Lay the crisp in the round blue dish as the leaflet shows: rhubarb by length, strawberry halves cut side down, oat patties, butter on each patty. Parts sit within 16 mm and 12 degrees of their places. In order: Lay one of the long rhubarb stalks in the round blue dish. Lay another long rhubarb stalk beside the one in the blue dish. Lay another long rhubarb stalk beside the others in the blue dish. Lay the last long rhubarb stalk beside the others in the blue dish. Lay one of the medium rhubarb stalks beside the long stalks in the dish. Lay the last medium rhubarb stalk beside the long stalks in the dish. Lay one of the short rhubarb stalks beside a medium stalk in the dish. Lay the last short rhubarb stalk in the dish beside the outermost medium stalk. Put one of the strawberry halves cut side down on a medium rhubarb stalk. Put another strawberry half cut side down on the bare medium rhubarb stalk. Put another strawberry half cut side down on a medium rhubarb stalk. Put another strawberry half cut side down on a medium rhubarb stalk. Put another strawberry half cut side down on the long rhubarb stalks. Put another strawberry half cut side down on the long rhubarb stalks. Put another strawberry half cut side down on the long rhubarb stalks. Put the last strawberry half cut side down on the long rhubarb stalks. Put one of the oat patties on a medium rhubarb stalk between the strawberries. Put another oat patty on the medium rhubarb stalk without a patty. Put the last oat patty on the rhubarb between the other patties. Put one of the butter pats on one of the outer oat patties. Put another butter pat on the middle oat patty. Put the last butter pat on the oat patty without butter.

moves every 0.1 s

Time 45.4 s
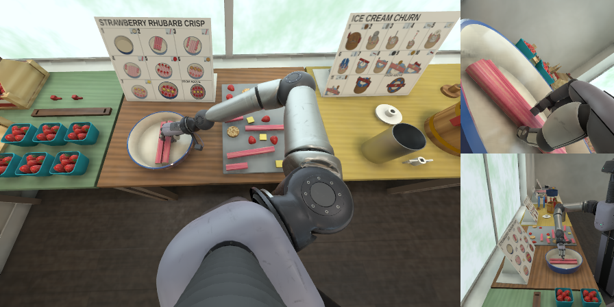C567 R437638323454589499411454496011t513522604i513553605m505538553r492535547e544575325 E474567

hold
R499500499
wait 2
R499499499t500506499i501494499
R499497499t500501500i500499500
R499494499t500498500i500501500
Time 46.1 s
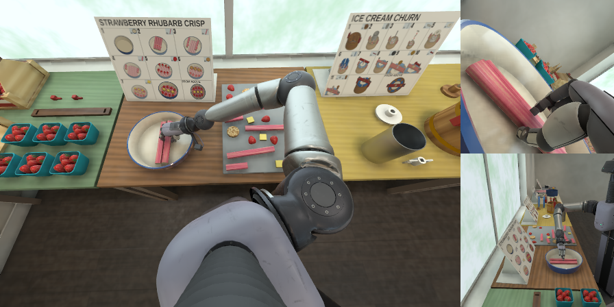C567 R437637323454589499411454496012t513521605i513555606m505538553r492535547e543575325 E474567

R499490499t500497500i500502500
R500484499t500497500i500504500
R501479499t500497500i500506500m500500502r500499502
R509476501502495498500t500498500m500500505r500499504
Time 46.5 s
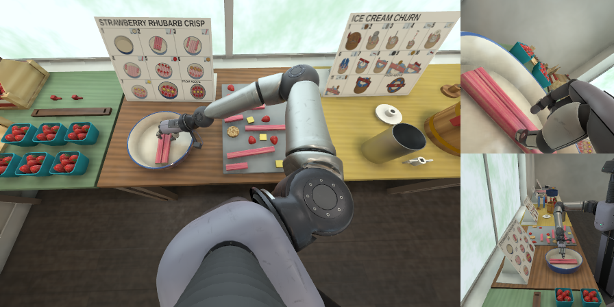C567 R438632323454589499411454496018t512518605i513560606m505538554r492535548e544571326 E474567

R520475503505490495500r500499506
R533478504508484493500m500500505
R543482506509481492500m500499504r500500504
R549487506509479491500m500499504
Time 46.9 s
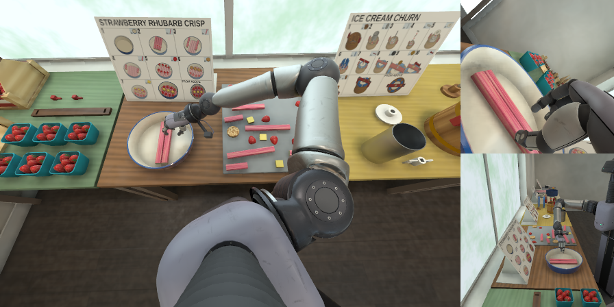C567 R448626325461592499410462477019t512517605i513561606m505537560r492534554e552565324 E474567

R552491507508479490500
R553494508508478490500
R553496508507478490500m500500501
R553498508507478490500
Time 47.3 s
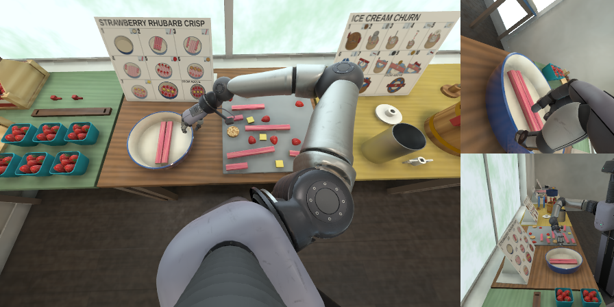C567 R466624327471596500415475453019t512517605i513561606m506537562r492534555e563565320 E474567

R553498508506478490500
R554499508505477490500
R554499508505477490500
R554499508504477490500
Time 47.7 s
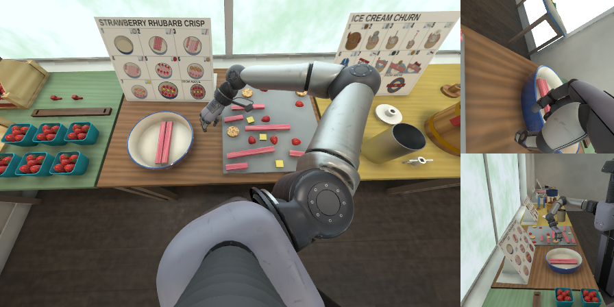C567 R484624330482598500428487432019t512517605i513561606m506537562r492534555e569564316 E474567

R553499508504477490500
R553499508503477490500
R553500508502477490500e509501494
R553500508501477490500
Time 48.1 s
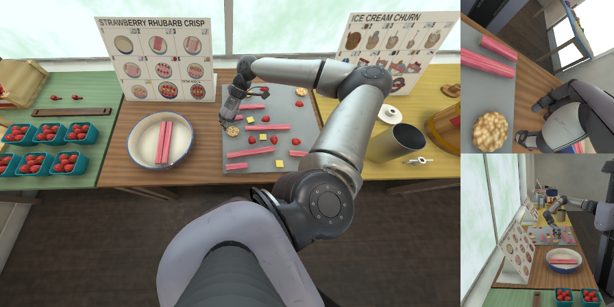C567 R502623333492600500447496416019t512517605i513561606m506537562r492534555e573562314 E474567

R553500508501477490500
R553501508501477490500
R553502508500476489500
R553504508499476489500
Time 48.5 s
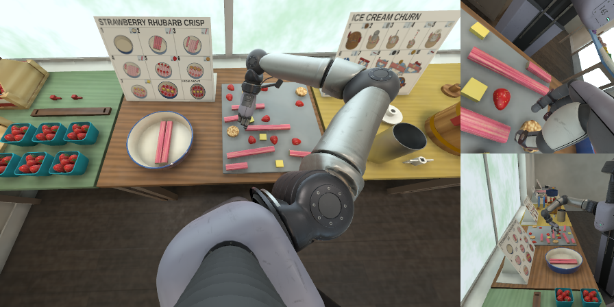C567 R520624335503600500470501405019t512517605i513561606m506537562r492534555e576562312 E474567

R553506508499477490500
R550509507498478490500
R545512506498480491500
R533514505498483492500
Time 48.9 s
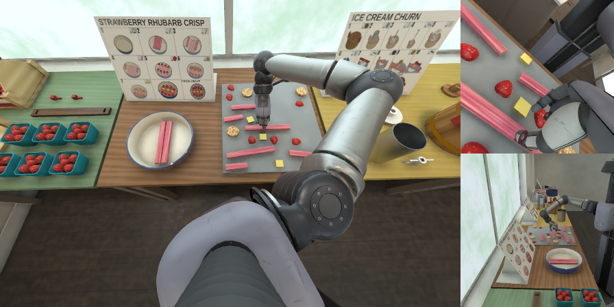C567 R536627338513599500494501400019t512517605i513561606m506537562r492534555e577563311 E474567

R521514503499488494500
R510510501499493496500
hold
hold
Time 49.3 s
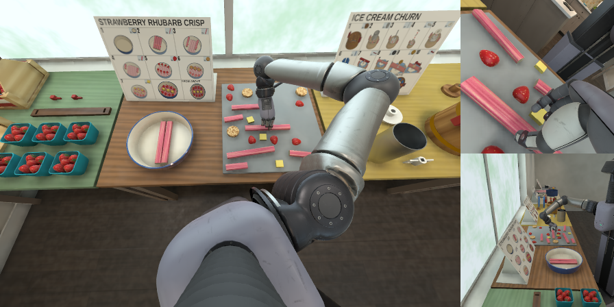C567 R540630338517599500502499400019t512517605i513561606m506537562r492534555e576563312 E474567

hold
hold
R500508499501499500500t500496500i500504500
R500515498
R500519498
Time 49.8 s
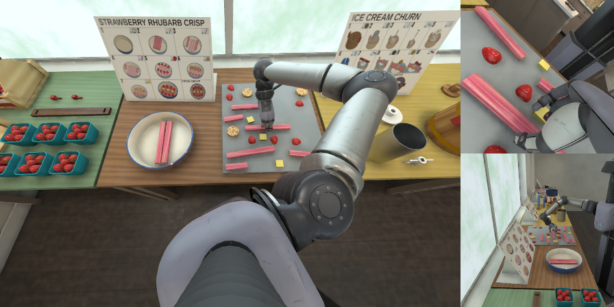C567 R540633338517599501503500400024t512514605i513565606m506537562r492534555e576564312 E474567

R499516499
R499510499e500507501
Re500505500
hold
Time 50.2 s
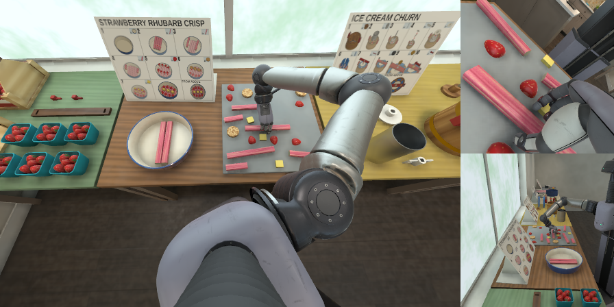C567 R540637338517599501503500400025t512514605i513565606m506537562r492534555e575566313 E474567

R500500499
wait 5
R500499499
hold
hold
Rt500507500i500494500
hold
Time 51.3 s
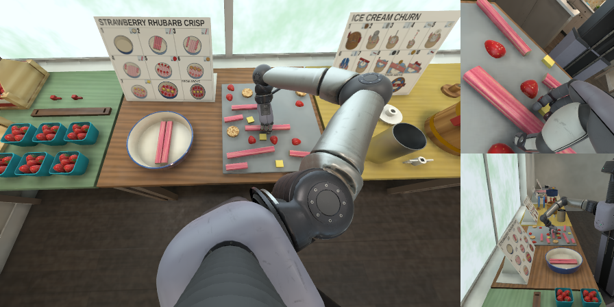C567 R540637338517599501503500400023t512515605i513564606m506537562r492534555e576566312 E474567

Ri500494500
Rt500505500i500493500
Rt500505500i500493500
Rt500505500i500493500
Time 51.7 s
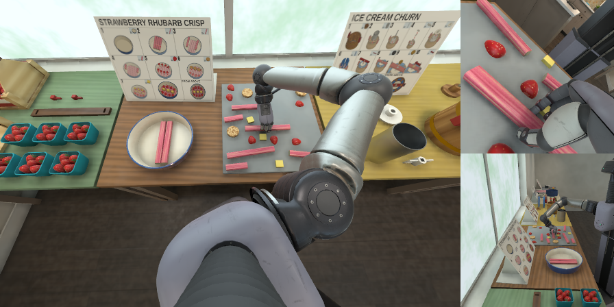C567 R540637338517599501503500400012t512522605i513556606m506537562r492534555e576566312 E474567

Rt500502499i500496499
Rt500506498i501492497m500500499r500500499
Rt501511497i502489496m500500497r500500497
Rt501513497i502489497
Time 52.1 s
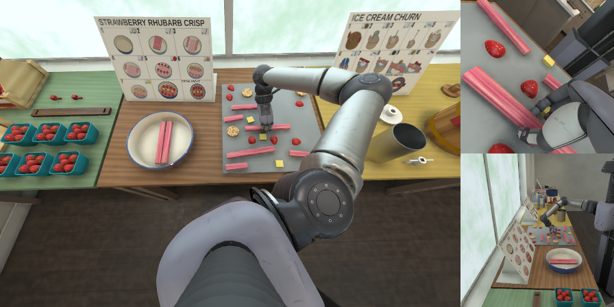C567 R540637338517599501503500400010t512522604i513554605m506537560r492534553e576566312 E474567

R499497499i502489497m500500497
R499494499m500500497r500500498
R499488499r500500498
R500482499
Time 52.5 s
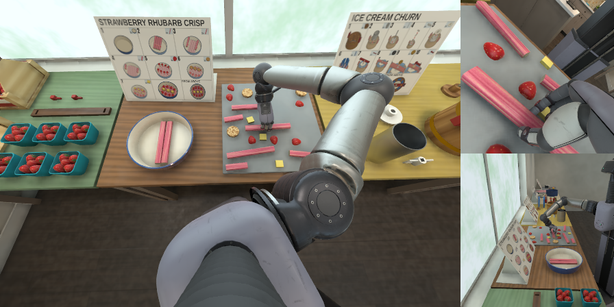C567 R540635338517599501503500400010t512523605i513554605m506537557r492534551e576565312 E474567

R495475499501503499500m500500497r500500498
R487468498501509498500
R473466496501515497500
R459469494502519496500t502512497m500501498r500501498
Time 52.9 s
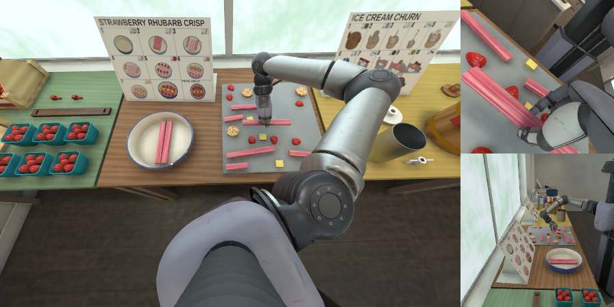C567 R535625337519598500492502400010t512523605i513554605m506537554r492534549e576563312 E474567

R447476493502521495500
R441483492502523495500
R437489491502524495500e472494516
R436493491503524496500r500501499e470496516
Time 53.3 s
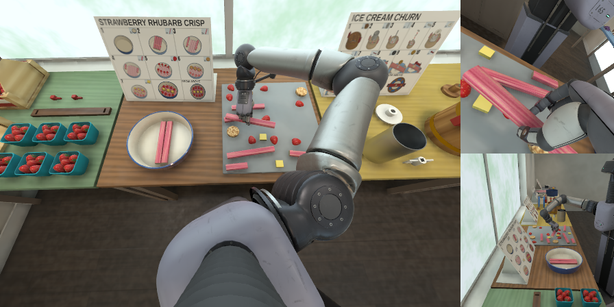C567 R517620335525597497468506405010t513523605i513554605m506538553r492535547e569559316 E474567

R435496491503523495500e468496515
R435497491504523495500
R434499490504523495500
R435499491505523495500
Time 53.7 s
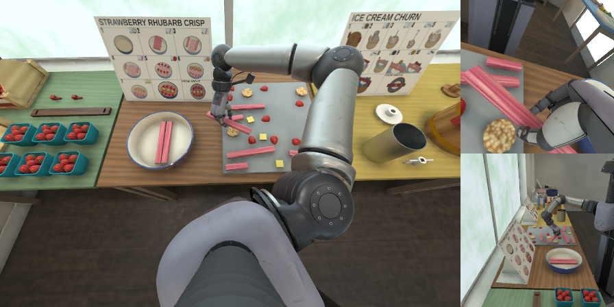C567 R496619332530595494445512417010t513523605i513554605m506538553r492536547e557557321 E474567

R435500491505523495500
R435500491505523495500
R434500491505523495500e456495506
R435500491506523495500e454495504
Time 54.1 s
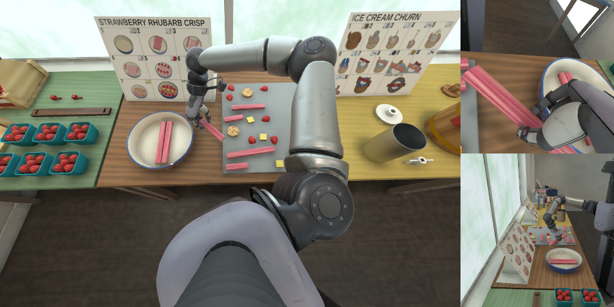C567 R475619330534594491427520434010t513523605i513554605m506538553r492536547e543555324 E474567

R435500490506523494500e451494501
R435500491507523494500e448494498
R434500491507523494500
R434501491507522494500
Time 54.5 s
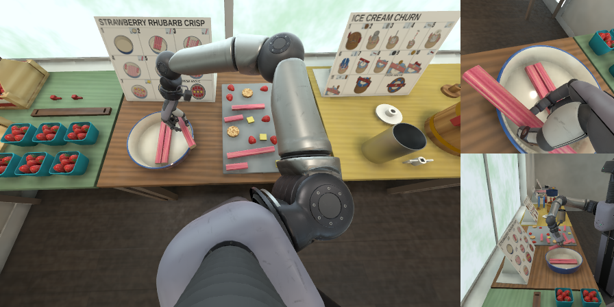C567 R454619327539591488415530456010t513523605i513554605m506538553r492536547e527553324 E474567

R434501491507522494500
R435502491508522494500
R437503491508521494500
R440505492508520494500
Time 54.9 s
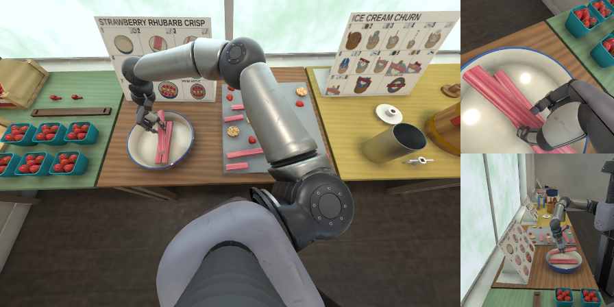C567 R434620324542589485410539480010t513523605i513554605m506538553r492536547e507552319 E474567

R450507493507517494500
R463509495506513496500
R477508496504508497500
hold
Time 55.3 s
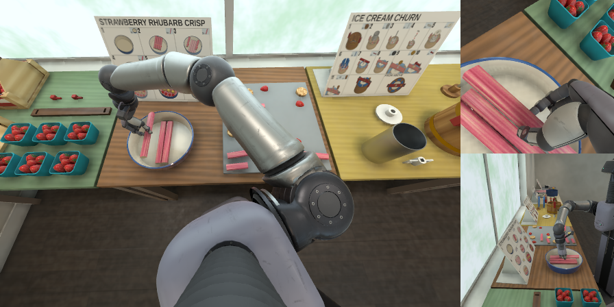C567 R422623323545588484411545495010t513523605i513554605m506538553r492536547e493555311 E474567

R496501499501502500500
hold
hold
hold
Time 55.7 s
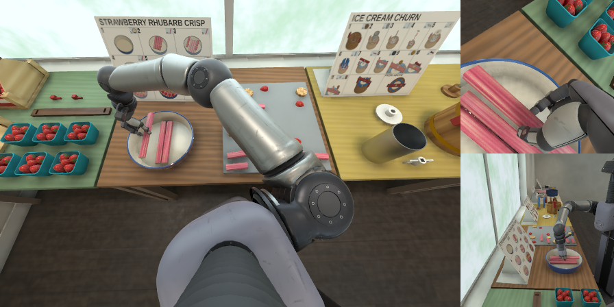C567 R422623323545588484411545496010t513523605i513554605m506538553r492536547e491556310 E474567

R500510499501500501500
R499520500501500502500
R500530500e500518503
R500532500e499521502
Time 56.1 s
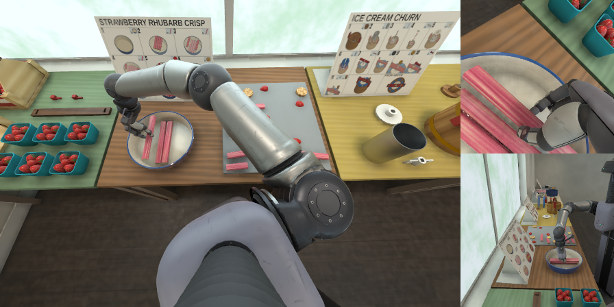C567 R422630323543589484410543497010t513523605i513554605m506538553r492536547e491559311 E474567

R501528499
R501522499
R501515499
R501509499
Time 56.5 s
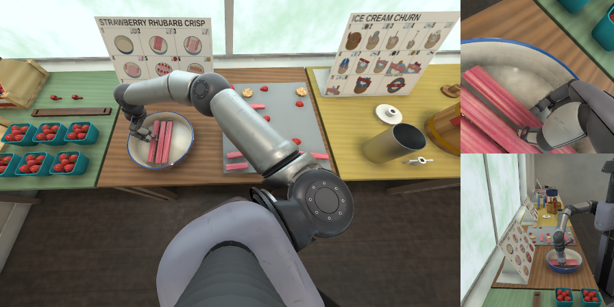C567 R422637323543589484410543497010t513523605i513554605m506538553r492536547e491564311 E474567

hold
R500501499
R500500499
hold
hold
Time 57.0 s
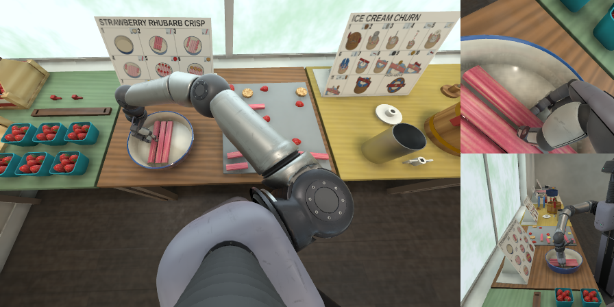C567 R422638323543589484410543497010t513523605i513554605m506538553r492536547e491565311 E474567

Rt501506499i501494499
R500497499t499500500i500499500
R500493499t500499500i500502500
R500490499t500497500i500503500
R500484499t500496500i500503500
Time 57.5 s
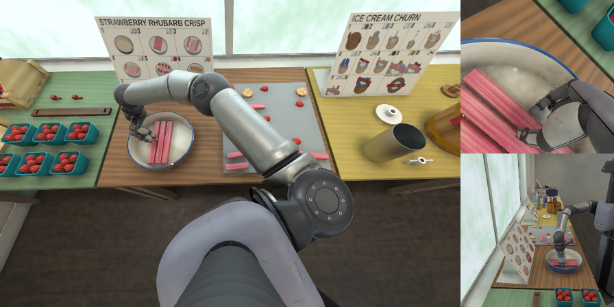C567 R422636323543589484410543497014t513520605i513557606m506538553r492536547e491564311 E474567

R502479499i500505500m500499502r500499502
R509475498498495503500m500500505r500499504
R518474497496490505500m500500505r500499504
R530477496495484507500m500500505r500499505
